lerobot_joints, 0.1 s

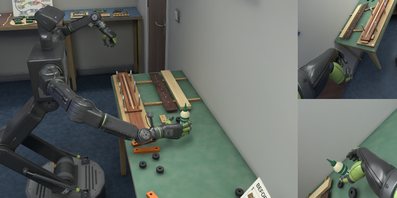R joints 85 67 -115 64 -126 -32 -52, 637 -443 86, 56 82 -10, 83 -56 1, 68, tips 15 6 124, 21 88 125, 4 88 125, -12 89 121, -28 91 109. L joints 121 98 -98 107 107 -79 -22, 370 439 152, 0 0 -100, -83 55 0, 6, tips 17 -32 107, 18 -62 108, 7 -44 74, -10 -40 66, -21 -39 60. Torso joints 336. Base. Camera 271 -1687 916, 15 86 -48, 99 -17 0
{"right_j1.pos": 84.9, "right_j2.pos": 66.5, "right_j3.pos": -115.2, "right_j4.pos": 63.9, "right_j5.pos": -126.3, "right_j6.pos": -32.3, "right_j7.pos": -52.0, "right_grip.pos": 71, "right_thumb_x.pos": 14.9, "right_thumb_y.pos": 5.5, "right_thumb_z.pos": 124.5, "right_index_x.pos": 20.8, "right_index_y.pos": 88.3, "right_index_z.pos": 125.3, "right_middle_x.pos": 4.2, "right_middle_y.pos": 88.5, "right_middle_z.pos": 125.1, "right_ring_x.pos": -12.3, "right_ring_y.pos": 88.7, "right_ring_z.pos": 121.4, "right_little_x.pos": -27.9, "right_little_y.pos": 90.9, "right_little_z.pos": 108.6, "left_j1.pos": 121.4, "left_j2.pos": 97.5, "left_j3.pos": -97.8, "left_j4.pos": 106.7, "left_j5.pos": 107.0, "left_j6.pos": -79.1, "left_j7.pos": -21.7, "left_grip.pos": 6, "left_thumb_x.pos": 17.1, "left_thumb_y.pos": -31.9, "left_thumb_z.pos": 106.8, "left_index_x.pos": 18.4, "left_index_y.pos": -61.9, "left_index_z.pos": 108.3, "left_middle_x.pos": 6.7, "left_middle_y.pos": -43.6, "left_middle_z.pos": 74.2, "left_ring_x.pos": -10.3, "left_ring_y.pos": -40.3, "left_ring_z.pos": 65.9, "left_little_x.pos": -21.2, "left_little_y.pos": -39.2, "left_little_z.pos": 59.7, "t1.pos": 336.1, "forward.pos": 0.0, "left.pos": 0.0, "turn_left.pos": 0.0}

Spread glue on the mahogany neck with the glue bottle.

{"right_j1.pos": 84.5, "right_j2.pos": 66.2, "right_j3.pos": -114.9, "right_j4.pos": 63.8, "right_j5.pos": -125.9, "right_j6.pos": -32.1, "right_j7.pos": -52.4, "right_grip.pos": 70, "right_thumb_x.pos": 15.0, "right_thumb_y.pos": 5.6, "right_thumb_z.pos": 124.5, "right_index_x.pos": 20.8, "right_index_y.pos": 88.1, "right_index_z.pos": 125.3, "right_middle_x.pos": 4.1, "right_middle_y.pos": 89.1, "right_middle_z.pos": 125.1, "right_ring_x.pos": -12.3, "right_ring_y.pos": 88.5, "right_ring_z.pos": 121.4, "right_little_x.pos": -27.8, "right_little_y.pos": 91.0, "right_little_z.pos": 108.5, "left_j1.pos": 121.4, "left_j2.pos": 97.5, "left_j3.pos": -97.8, "left_j4.pos": 106.7, "left_j5.pos": 107.0, "left_j6.pos": -79.1, "left_j7.pos": -21.7, "left_grip.pos": 6, "left_thumb_x.pos": 17.3, "left_thumb_y.pos": -32.6, "left_thumb_z.pos": 107.1, "left_index_x.pos": 18.3, "left_index_y.pos": -61.9, "left_index_z.pos": 108.2, "left_middle_x.pos": 6.7, "left_middle_y.pos": -43.6, "left_middle_z.pos": 74.3, "left_ring_x.pos": -10.4, "left_ring_y.pos": -40.5, "left_ring_z.pos": 65.1, "left_little_x.pos": -20.8, "left_little_y.pos": -39.2, "left_little_z.pos": 59.9, "t1.pos": 336.1, "forward.pos": 0.0, "left.pos": 0.1, "turn_left.pos": 0.0}
